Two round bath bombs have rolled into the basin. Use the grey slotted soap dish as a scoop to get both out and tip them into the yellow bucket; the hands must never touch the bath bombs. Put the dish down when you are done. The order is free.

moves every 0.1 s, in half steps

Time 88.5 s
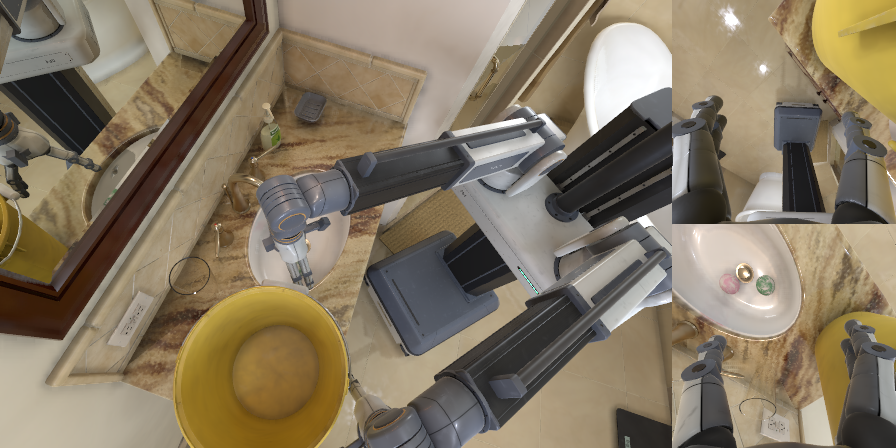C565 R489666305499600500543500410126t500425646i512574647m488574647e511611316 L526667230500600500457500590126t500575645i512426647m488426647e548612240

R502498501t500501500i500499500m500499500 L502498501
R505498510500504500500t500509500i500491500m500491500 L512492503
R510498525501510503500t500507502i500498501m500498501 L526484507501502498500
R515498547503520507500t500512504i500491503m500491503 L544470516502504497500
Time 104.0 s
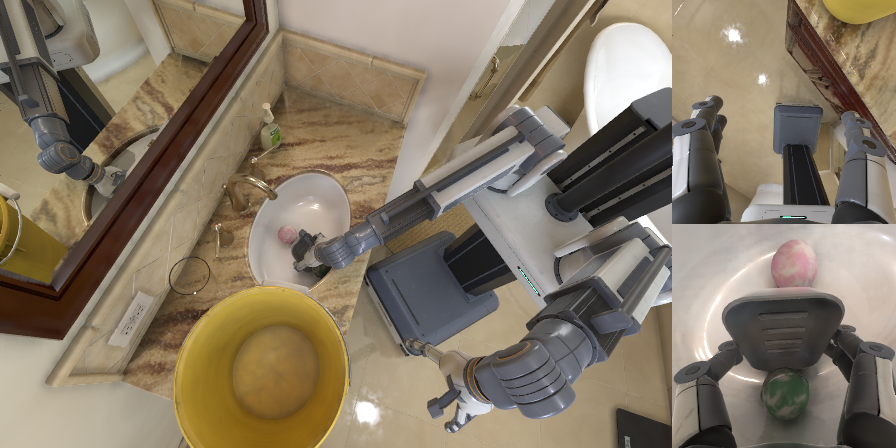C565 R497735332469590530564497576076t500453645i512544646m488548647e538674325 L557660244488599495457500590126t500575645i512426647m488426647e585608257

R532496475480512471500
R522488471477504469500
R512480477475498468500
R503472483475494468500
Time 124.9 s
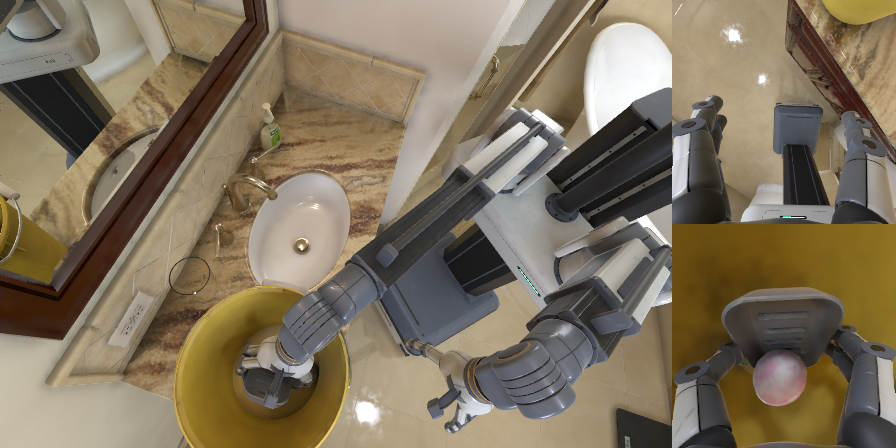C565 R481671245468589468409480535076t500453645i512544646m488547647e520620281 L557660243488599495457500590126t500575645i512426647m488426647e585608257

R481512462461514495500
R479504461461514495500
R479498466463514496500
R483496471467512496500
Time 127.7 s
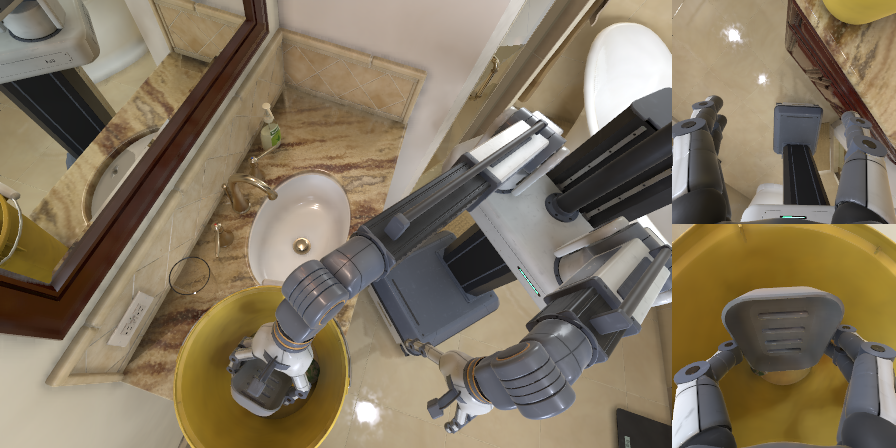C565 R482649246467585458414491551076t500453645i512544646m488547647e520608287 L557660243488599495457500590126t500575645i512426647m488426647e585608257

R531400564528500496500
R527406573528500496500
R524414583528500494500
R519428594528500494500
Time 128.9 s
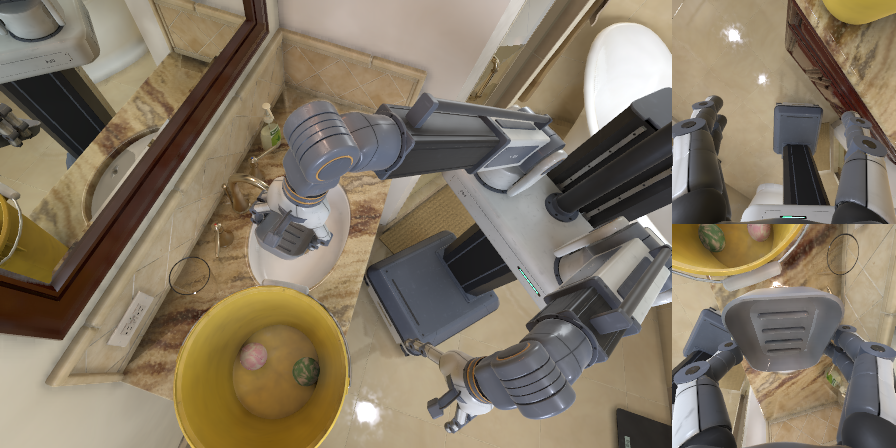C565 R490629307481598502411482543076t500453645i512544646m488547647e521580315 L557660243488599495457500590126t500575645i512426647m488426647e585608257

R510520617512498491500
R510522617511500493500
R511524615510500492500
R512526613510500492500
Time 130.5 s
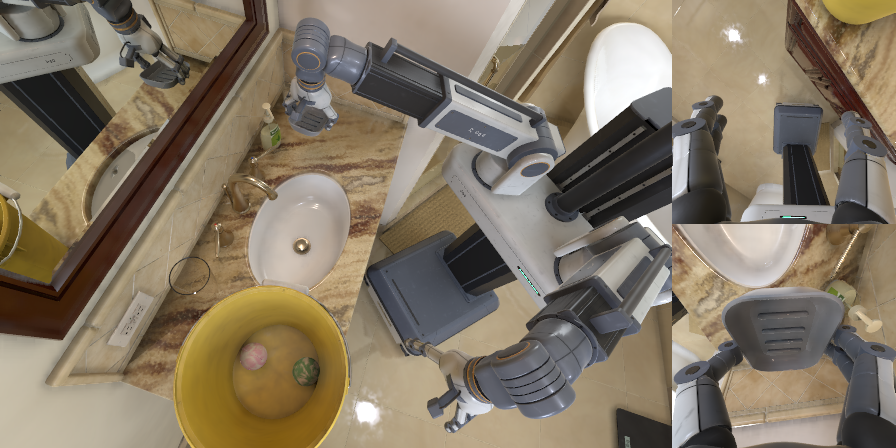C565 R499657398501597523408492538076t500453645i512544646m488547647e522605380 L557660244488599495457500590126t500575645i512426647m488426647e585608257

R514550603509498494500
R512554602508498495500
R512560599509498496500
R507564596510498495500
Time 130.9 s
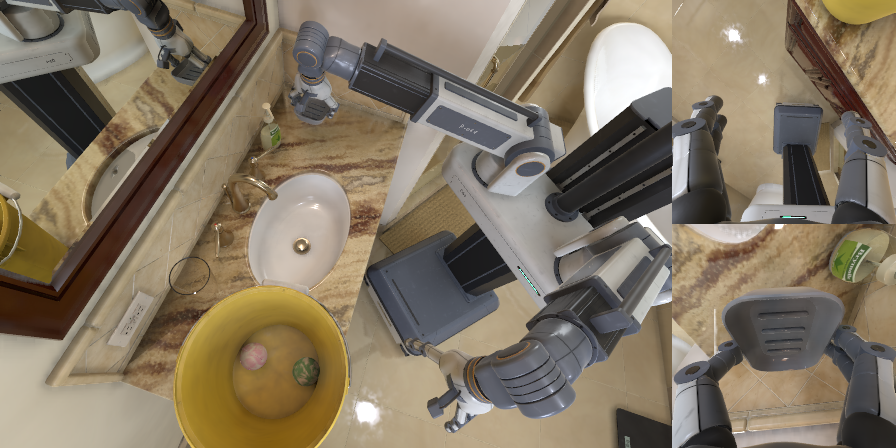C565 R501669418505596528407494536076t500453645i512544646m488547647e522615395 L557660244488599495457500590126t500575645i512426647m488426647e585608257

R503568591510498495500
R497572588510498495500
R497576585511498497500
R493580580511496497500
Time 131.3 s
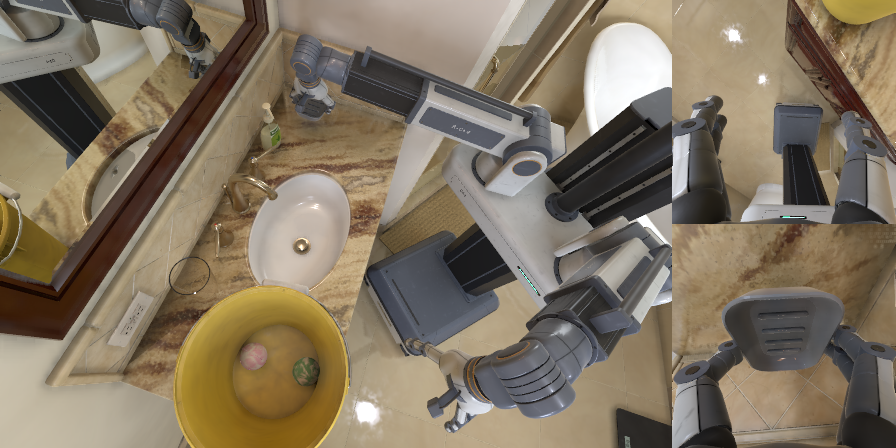C565 R500685436508593535406495535076t500453645i512544646m488547647e519629407 L557660244488599495457500590126t500575645i512426647m488426647e585608257

R490580576511496497500
R489576571511496497500
R491566560511496497500
R493550545
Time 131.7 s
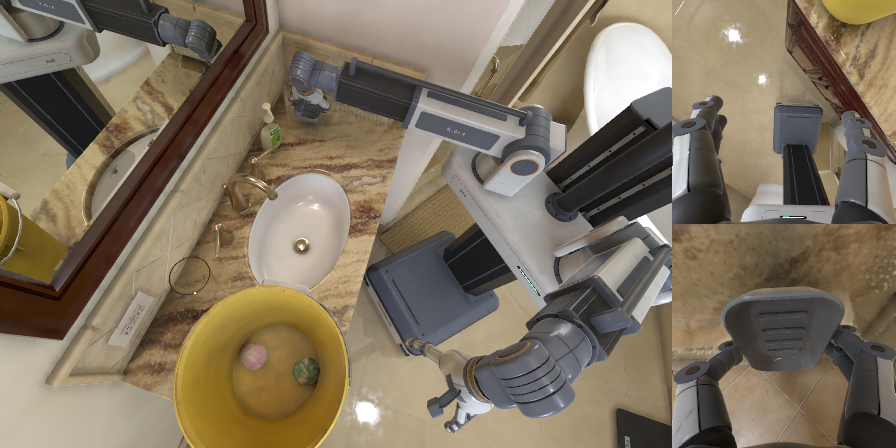C565 R498700450509590542405495532076t500453645i512544646m488547647e516644415 L557660244488599495457500590126t500575645i512426647m488426647e585608257

R495532530506498499500
R498514515
hold
hold
R503496499
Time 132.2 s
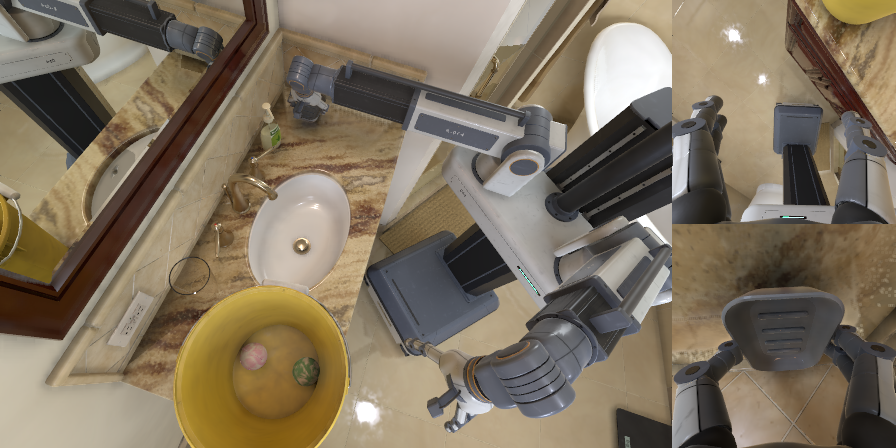C565 R497703453510590543405495531076t500453645i512544646m488547647e515648418 L557660244488599495457500590126t500575645i512426647m488426647e585608257

hold
R503500499
R503504499
R503506499501500503500
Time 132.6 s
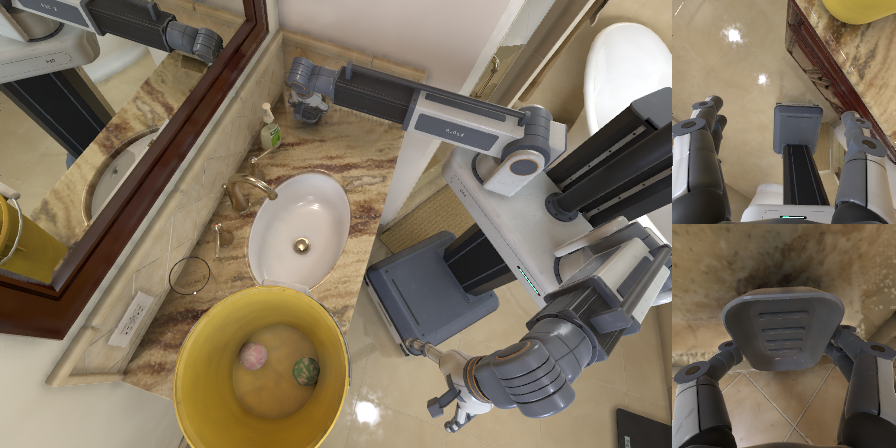C565 R497704453509590543405495531076t500453645i512544646m488547647e515649418 L557660244488599495457500590126t500575645i512426647m488426647e585608257

R501506498
R501508498
R501508498
R503496499
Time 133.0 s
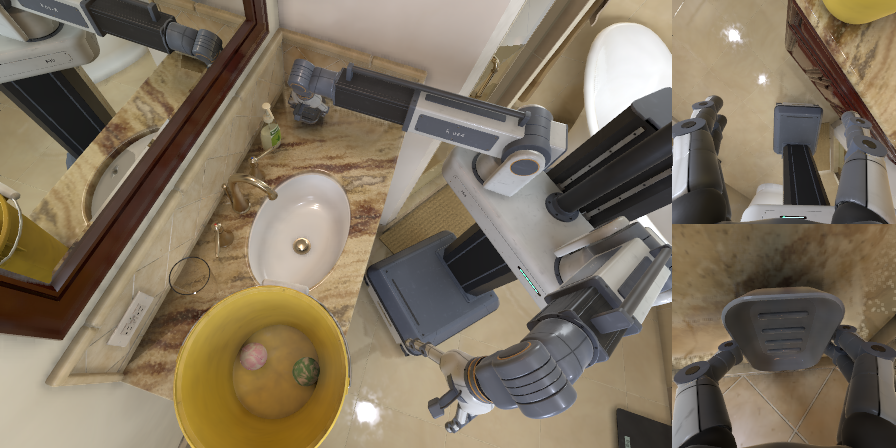C565 R497705453509590544405494531076t500453645i512545646m488548647e515650418 L557660244488599495457500590126t500575645i512426647m488426647e585608257

hold
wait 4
Rt500514500i500486499m500486500
Rt500501500i500499500m500499500
Rt500499500i500501500m500501500
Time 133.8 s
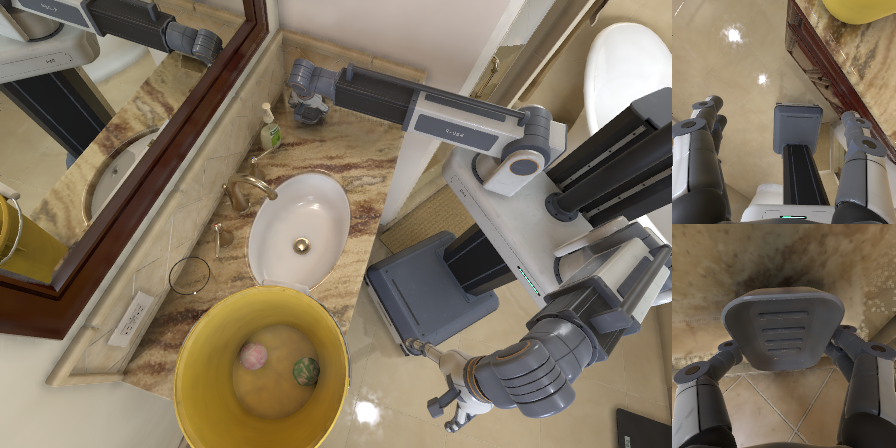C565 R497705453509590543405494531078t500452645i512545646m488548647e516650418 L557660244488599495457500590126t500575645i512426647m488426647e585608257

Rt500498500i500502500m500502500
Rt500497500i500503500m500503500
Rt500493500i500509500m500506500
Rt500484500i500517500m500516500
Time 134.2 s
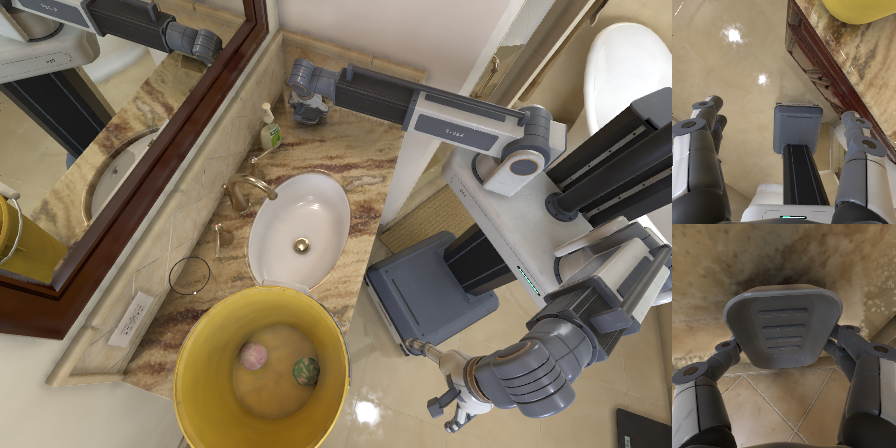C565 R497705453509590543405494531086t500448645i512550646m488552647e516650418 L557660244488599495457500590126t500575645i512426647m488426647e585608257

Rt500487500m500512500
R500498500t500493500i500508500m500506500
Ri500501500
hold
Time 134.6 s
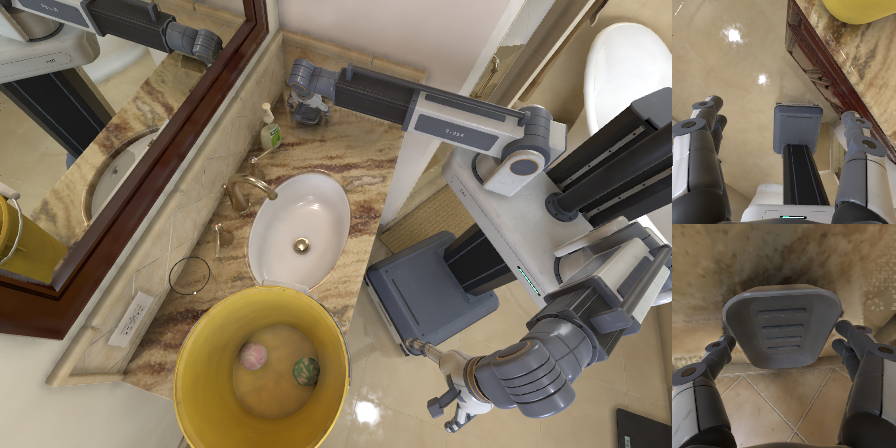C565 R497705453509590543405494531110t500436645i512564646m488563647e516650418 L557660244488599495457500590126t500575645i512426647m488426647e585608257

hold
R503490499
R503472499
R506450499
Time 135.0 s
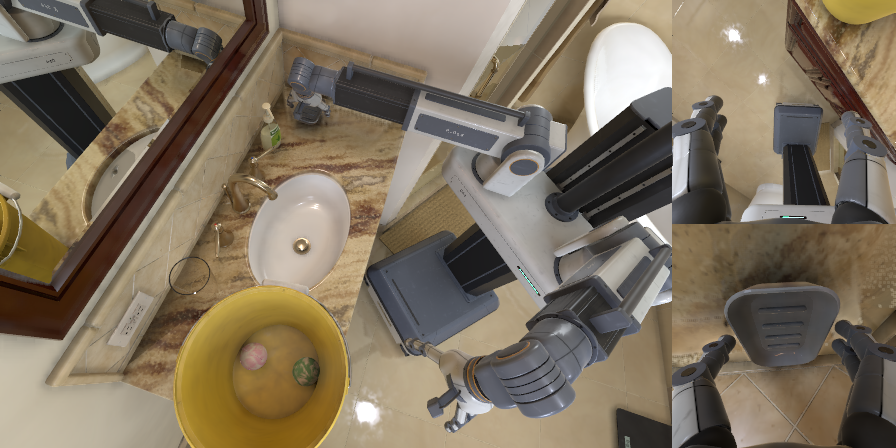C565 R497703453509590543405494531110t500436645i512563646m488563647e516648418 L557660244488599495457500590126t500575645i512426647m488426647e585608257

R509428496
R520416494
R532418489
R538430488
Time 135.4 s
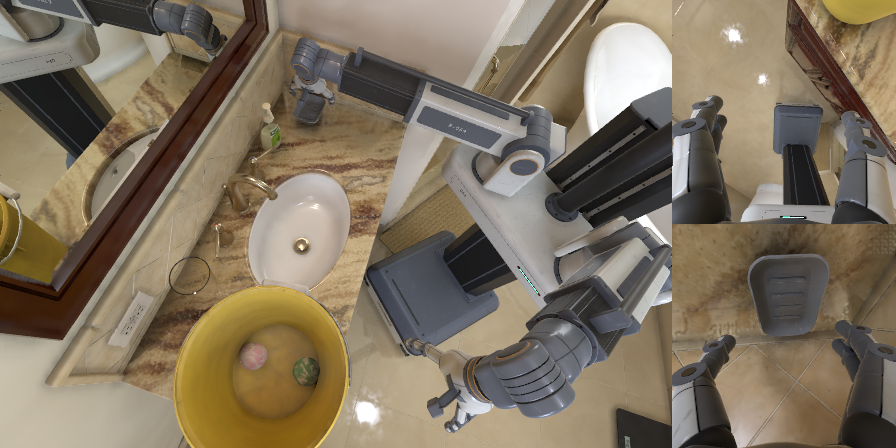C565 R501688452508590543405494531110t500436645i512563646m488563647e519636417 L557660244488599495457500590126t500575645i512426647m488426647e585608257

R533448488
R523468493
R512484496
hold
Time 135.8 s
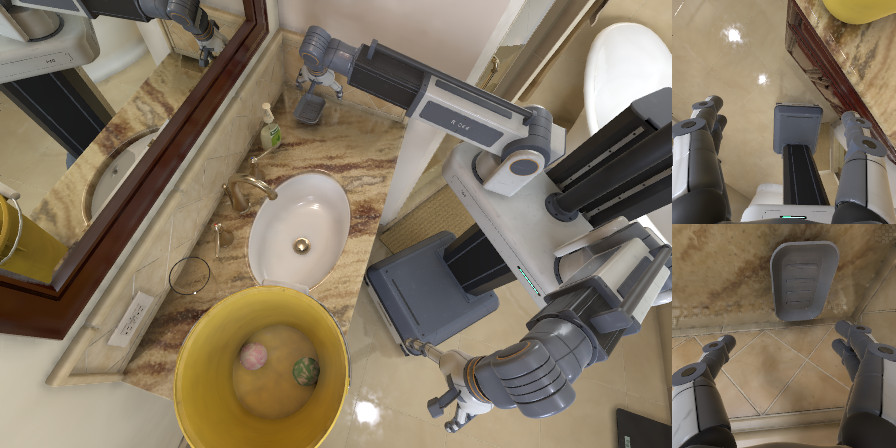C565 R505681450508590543405494531110t500436645i512563646m488563647e524630415 L557660244488599495457500590126t500575645i512426647m488426647e585608257

hold
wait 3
R501498498
hold
hold
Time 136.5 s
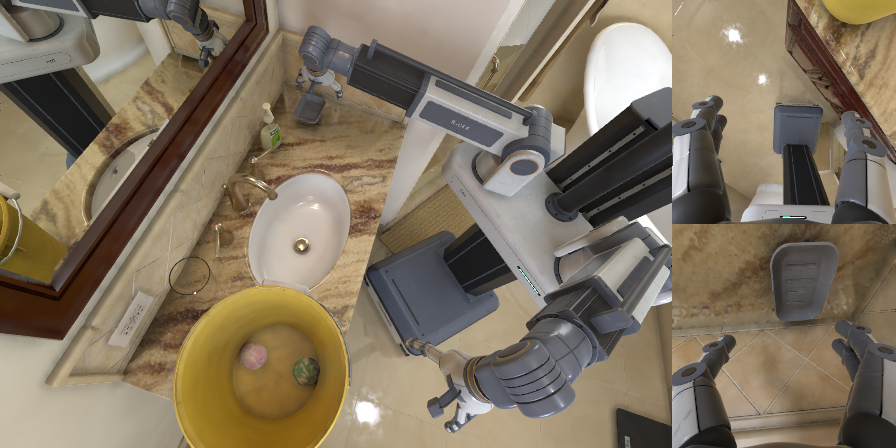C565 R505681450509590543405494531110t500436645i512563646m488563647e524630415 L557660244488599495457500590126t500575645i512426647m488426647e585608257

hold
hold
hold
hold
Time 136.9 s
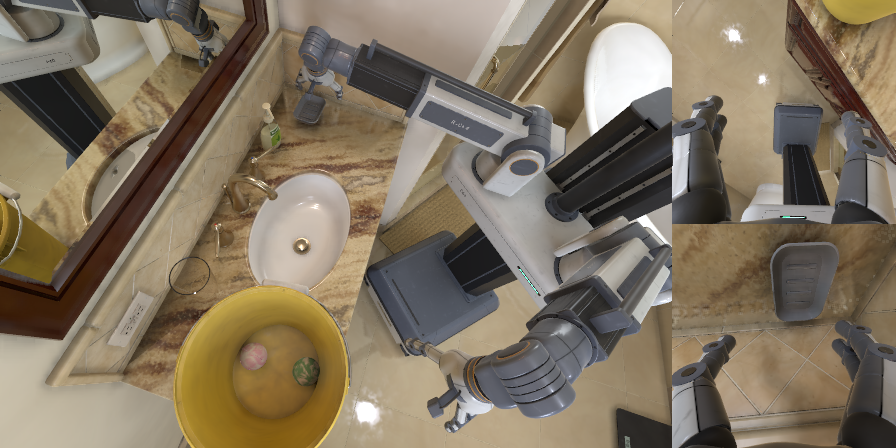C565 R505681450509590543405494531110t500436645i512563646m488563647e524630415 L557660244488599495457500590126t500575645i512426647m488426647e585608257

hold
hold
hold
hold
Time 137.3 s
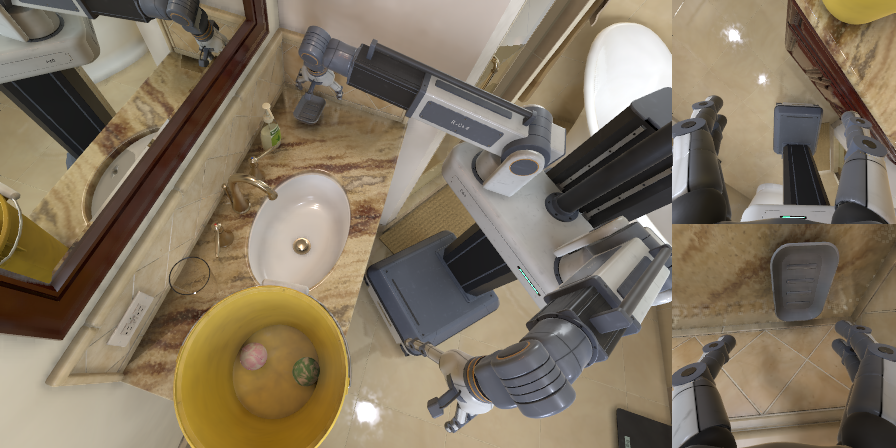C565 R505681450509590543405494531110t500436645i512563646m488563647e524630415 L557660244488599495457500590126t500575645i512426647m488426647e585608257

done
